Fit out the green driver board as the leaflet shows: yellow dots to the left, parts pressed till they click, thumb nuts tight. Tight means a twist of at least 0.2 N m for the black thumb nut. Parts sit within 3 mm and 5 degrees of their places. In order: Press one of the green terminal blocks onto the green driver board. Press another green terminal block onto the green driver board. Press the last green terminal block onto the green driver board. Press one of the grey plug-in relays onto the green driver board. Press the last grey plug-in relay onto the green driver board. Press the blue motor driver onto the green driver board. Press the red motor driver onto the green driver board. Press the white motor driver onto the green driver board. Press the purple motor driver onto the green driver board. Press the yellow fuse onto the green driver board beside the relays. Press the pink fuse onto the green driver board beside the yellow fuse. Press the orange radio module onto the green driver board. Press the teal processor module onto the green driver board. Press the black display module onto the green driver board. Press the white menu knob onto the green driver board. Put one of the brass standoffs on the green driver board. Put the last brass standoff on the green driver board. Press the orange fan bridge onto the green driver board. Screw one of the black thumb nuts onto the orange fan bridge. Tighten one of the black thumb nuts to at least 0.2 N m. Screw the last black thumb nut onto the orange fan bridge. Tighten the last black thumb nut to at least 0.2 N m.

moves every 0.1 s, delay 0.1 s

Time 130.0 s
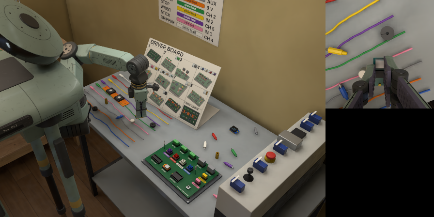C540 R479731513500600501516501401011e401684561

R523500441499538500500
R524500441499536500500
R524500440499535500500
R524500441499532500500
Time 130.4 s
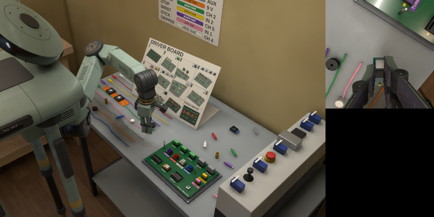C540 R488731488500600501462501408011e431681560

R523501444499528499500e568498477
R521503448499524499500
R515507462499516499500
R510511475499510499500
